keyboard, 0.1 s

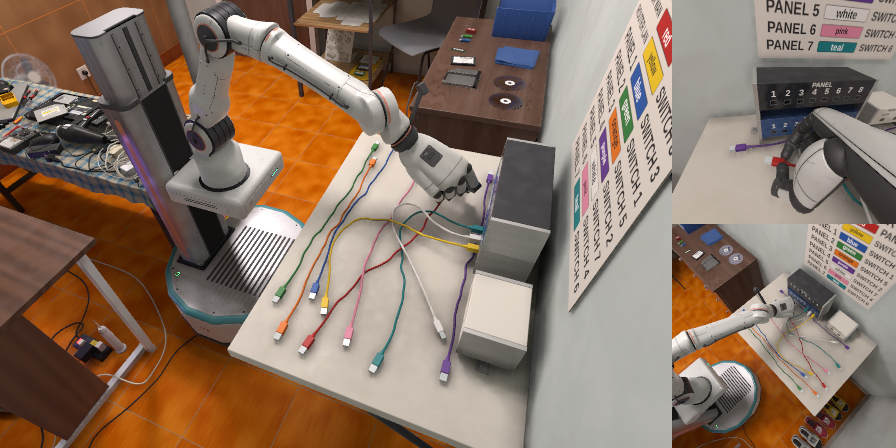R 262 662 737, 39 86 33, 64 0 -77, 0, tips 25 52 154, 27 81 157, 9 64 89, -14 60 80, -31 60 73. Base. Camera 698, -4 73 68, 100 5 0

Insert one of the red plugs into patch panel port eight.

> a3 r4 s2 e2
